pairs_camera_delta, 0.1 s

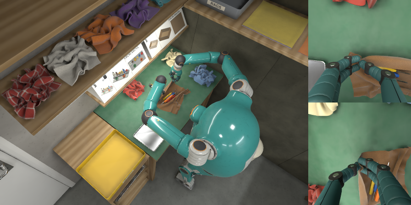R 150 -183 1679, -12 44 89, 78 59 -19, 0, tips 0 -4 146, 12 4 147, -12 7 147. L 28 -30 1600, -7 47 88, 55 -72 43, 0, tips 0 7 142, 12 -6 145, -12 -5 144. Base. Camera 1422, 1 -51 -86

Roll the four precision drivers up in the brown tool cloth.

R: position x=+5 y=+3 z=-3 rotation rx=+0.8 ry=-0.2 rz=+0.7 thumb thumb_x=+0 thumb_y=+16 thumb_z=-9 index index_x=+0 index_y=-11 index_z=-5 middle middle_x=+0 middle_y=-13 middle_z=-6 | L: position x=+2 y=+1 z=-2 rotation rx=+0.1 ry=-0.1 rz=+1.2 thumb thumb_x=+0 thumb_y=-8 thumb_z=-3 index index_x=+0 index_y=+6 index_z=-2 middle middle_x=+0 middle_y=+7 middle_z=-3 | base forward=+0 left=+0 turn_left=+0.0
